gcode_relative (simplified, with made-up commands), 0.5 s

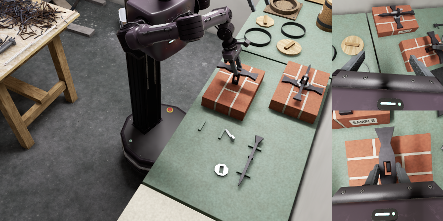R 394 152 159, 41 11 -91, 27 -96 0, 40. L 278 467 307, 66 -11 -74, -6 -99 10, 110. Base. Camera 973 -944 1252, -45 47 -76, 72 69 0

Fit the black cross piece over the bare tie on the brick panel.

T1 G91 G1 X1.1 Y-0.3 Z-24.3 A0.3 B-0.2 C-0.5 S29.6
